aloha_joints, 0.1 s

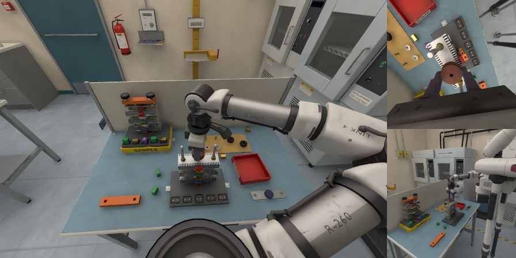R joints 68 111 -77 133 -67 84 162, 574 20 222, 1 0 -100, -99 11 -1, 46. Torso joints 668. Base. Camera 252 7 644, 72 7 -69, 9 -100 0
[1.187, 1.937, -1.348, 2.320, -1.163, 1.473, 2.835, 0.42, 0.668, 0.000, 0.000, 0.000]

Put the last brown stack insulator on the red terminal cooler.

[1.180, 1.911, -1.379, 2.334, -1.204, 1.464, 2.847, 0.31, 0.669, 0.000, 0.000, 0.000]
